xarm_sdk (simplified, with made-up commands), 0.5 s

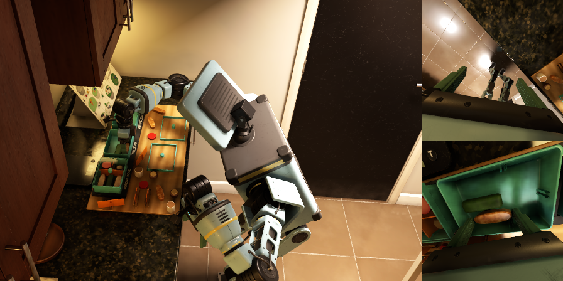R 553 -291 38, 2 11 -99, -21 -97 -11, 86. L 343 318 208, 0 0 -100, 35 -94 0, 110. Base. Camera 518 1207 1446, -17 -72 -67, -98 18 6
right.set_servo_cartesian([553.4, -290.5, 38.5, -173.5, 0.1, -11.9])
right.set_gripper_position(663)
left.set_servo_cartesian([342.7, 317.8, 207.8, 179.9, -0.2, 20.2])
left.set_gripper_position(850)
base.move(0.0, 0.0, 0.0)

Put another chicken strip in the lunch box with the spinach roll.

right.set_servo_cartesian([554.7, -282.7, 42.2, -170.4, -0.1, -12.0])
right.set_gripper_position(555)
left.set_servo_cartesian([342.8, 317.9, 207.8, 179.9, -0.2, 20.2])
base.move(-0.1, -0.1, 0.0)
